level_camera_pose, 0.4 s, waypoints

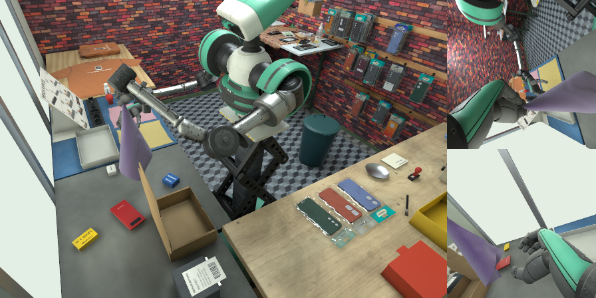R -405 664 965, 32 34 -89, -93 -8 -37, 41, tips 15 19 124, 21 74 125, 4 75 125, -13 75 121, -27 77 109. L -353 462 817, -66 71 24, -40 -6 -91, 0, tips 13 -41 125, 21 -50 125, 4 -50 125, -12 -47 122, -28 -49 109. Base. Camera 869, 1 63 77, 100 -2 0
R399666491532534411407492463041t500500500i500500500m500500500r500500500l500500500 L412616454434571524460494409000t500500500i500500500m500500500r500500500l500500500 B500500500

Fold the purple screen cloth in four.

Rm500499500 Lt505472488i499516493m500506497r500499500l500499500
